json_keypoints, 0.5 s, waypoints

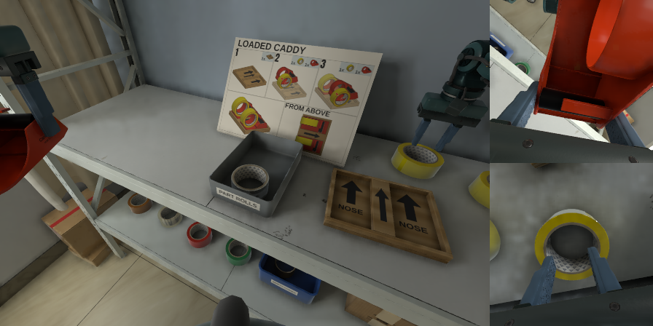R 567 -504 80, 0 0 -100, 50 87 0, 43. L 402 301 251, -8 0 -100, -1 100 0, 75. Base. Head -3 40. Camera 114 -4 414, 76 -4 -64, -5 -100 0
{"right": {"points": [567.0, -505.1, 199.8, 551.5, -531.7, 79.6, 582.7, -477.3, 79.9]}, "left": {"points": [411.8, 300.5, 370.5, 401.6, 348.3, 250.9, 402.1, 252.8, 250.8]}, "base": [0.0, 0.0, 0.000], "head": [-0.051, 0.700]}

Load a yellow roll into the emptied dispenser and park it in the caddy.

{"right": {"points": [567.8, -505.2, 154.3, 552.2, -531.8, 34.2, 583.4, -477.4, 34.4]}, "left": {"points": [411.6, 300.6, 371.0, 401.2, 340.7, 251.5, 401.7, 260.7, 251.4]}, "head": [-0.049, 0.699]}
